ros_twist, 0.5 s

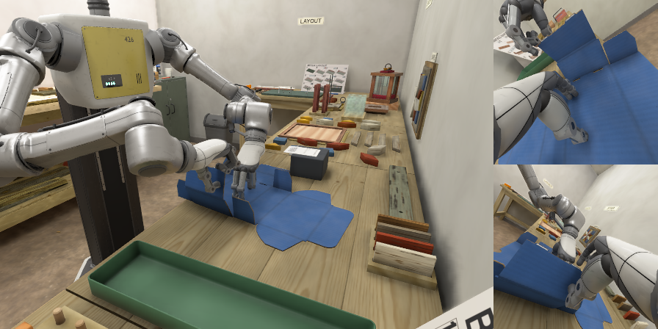R 643 -106 115, 7 51 -85, 12 85 52, 28, tips 15 20 122, 17 81 124, 7 47 80, -11 44 72. L 619 9 18, 1 0 -100, -31 95 -1, 79, tips 11 -4 134, 25 -98 136, 6 -99 135, -11 -43 70. Base. Camera 1046 -610 407, -52 77 -37, 83 56 0

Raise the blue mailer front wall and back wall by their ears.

right_twist: {linear: {x: 0.167, y: 0.088, z: -0.052}, angular: {x: -0.13, y: 0.01, z: 0.15}}
right_gripper: {position: 0.028}
right_thumb: {thumb_x: -0.001, thumb_y: -0.002, thumb_z: 0.000}
right_index: {index_x: 0.000, index_y: 0.000, index_z: 0.000}
right_middle: {middle_x: 0.000, middle_y: 0.000, middle_z: 0.000}
right_ring: {ring_x: 0.000, ring_y: 0.000, ring_z: 0.000}
left_twist: {linear: {x: 0.000, y: 0.001, z: 0.000}, angular: {x: 0.00, y: 0.00, z: 0.00}}
left_gripper: {position: 0.080}
left_thumb: {thumb_x: 0.000, thumb_y: 0.000, thumb_z: 0.000}
left_index: {index_x: 0.000, index_y: 0.000, index_z: 0.000}
left_middle: {middle_x: 0.000, middle_y: 0.000, middle_z: 0.000}
left_ring: {ring_x: 0.000, ring_y: 0.000, ring_z: 0.000}
cmd_vel: {linear: {x: 0.000, y: 0.000}, angular: {z: -0.002}}
